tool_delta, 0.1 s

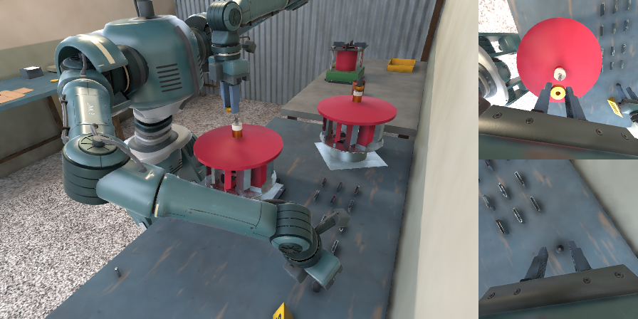R 130 509 373, 33 90 27, 63 0 -77, 42. L -36 267 700, 0 100 0, 57 0 -82, 27. Base. Camera 561, -3 52 85, 100 6 0

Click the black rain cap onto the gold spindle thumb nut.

R501500500 L495501502500500500473 B500500500
